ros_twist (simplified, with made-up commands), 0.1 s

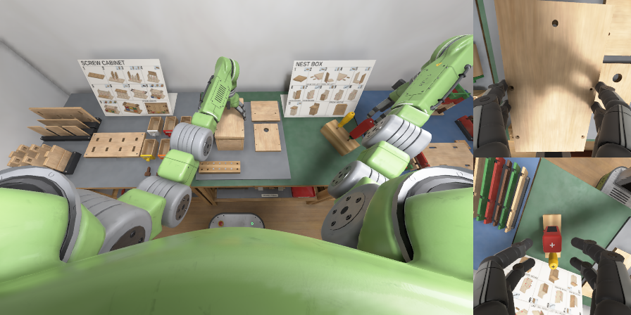R 525 -594 271, 0 1 -100, -45 89 1, 60, tips 19 -38 147, 18 38 146, -18 38 146, -18 -38 146. L 624 32 152, 2 0 -100, 1 -100 0, 126, tips 19 75 146, 18 -74 146, -18 -75 145, -18 75 146. Base. Head 0 65. Camera 96 -3 790, 42 0 -91, 0 -100 0

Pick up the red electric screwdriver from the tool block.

right_twist: {linear: {x: 0.000, y: 0.002, z: -0.018}, angular: {x: 0.00, y: 0.00, z: 0.00}}
right_gripper: {position: 0.060}
right_thumb: {thumb_x: 0.000, thumb_y: 0.000, thumb_z: 0.000}
right_index: {index_x: 0.000, index_y: 0.000, index_z: 0.000}
right_middle: {middle_x: 0.000, middle_y: 0.000, middle_z: 0.000}
right_ring: {ring_x: 0.000, ring_y: 0.000, ring_z: 0.000}
left_twist: {linear: {x: -0.001, y: -0.001, z: -0.015}, angular: {x: -0.04, y: -0.04, z: 0.04}}
left_gripper: {position: 0.118}
left_thumb: {thumb_x: 0.000, thumb_y: 0.000, thumb_z: 0.000}
left_index: {index_x: 0.000, index_y: 0.000, index_z: 0.000}
left_middle: {middle_x: 0.000, middle_y: 0.000, middle_z: 0.000}
left_ring: {ring_x: 0.000, ring_y: 0.000, ring_z: 0.000}
cmd_vel: {linear: {x: 0.000, y: 0.000}, angular: {z: 0.00}}
head: {pan: 0.00, tilt: 0.00}
